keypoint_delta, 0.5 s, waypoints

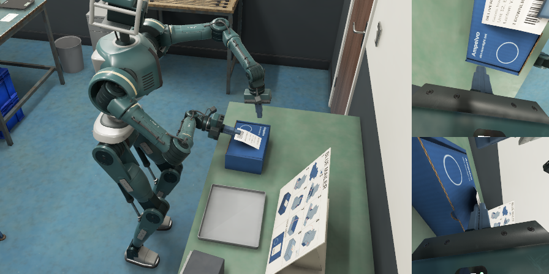R 128 1161 1400, 95 17 -25, 17 -98 -5, 0. L 230 1141 1501, 16 99 -5, -95 17 25, 0. Base. Camera 2080, 0 65 76, 100 1 0

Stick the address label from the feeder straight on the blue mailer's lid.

R498520501500500500500500500 L478511392506500498506499498 B500500500
